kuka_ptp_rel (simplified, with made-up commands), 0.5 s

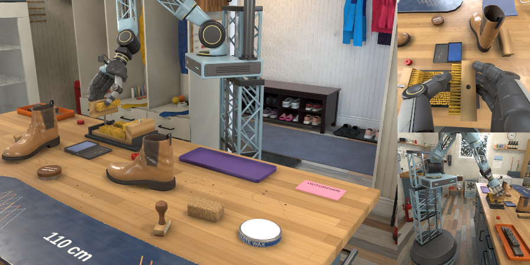R joints 15 47 55 127 48 -28 20, 629 377 156, 47 43 -77, 60 -80 -8, 52, tips 0 -40 176, 30 27 178, 0 35 178, -30 37 178. Torso joints 635. Base. Camera 648 2029 530, -23 -92 -31, -97 25 -1

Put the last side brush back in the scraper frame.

PTP_REL {A1 -0.13, A2 1.76, A3 -0.20, A4 -0.01, A5 -1.68, A6 -1.28, A7 0.58}
GRIP(36.8)
